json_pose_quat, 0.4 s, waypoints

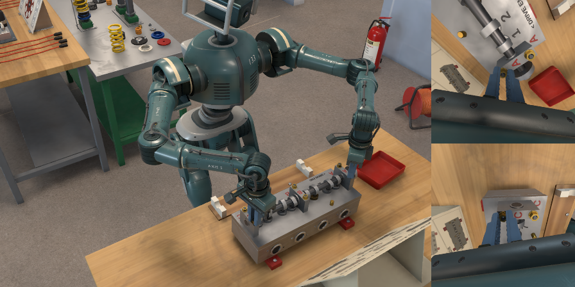R 545 -198 176, 0 0 -100, -98 -19 0, 12. L 542 178 177, 0 0 -100, -64 77 0, 12. Base. Camera 1218 -696 1162, -67 37 -64, 50 87 -2
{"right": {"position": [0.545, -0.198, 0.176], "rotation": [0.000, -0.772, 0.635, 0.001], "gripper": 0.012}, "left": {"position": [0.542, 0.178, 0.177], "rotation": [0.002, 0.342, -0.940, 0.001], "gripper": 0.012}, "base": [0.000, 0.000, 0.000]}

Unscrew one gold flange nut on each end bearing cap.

{"right": {"position": [0.544, -0.198, 0.176], "rotation": [0.000, -0.972, 0.235, 0.001], "gripper": 0.000}, "left": {"position": [0.542, 0.178, 0.178], "rotation": [0.001, 0.712, -0.702, 0.002], "gripper": 0.000}}
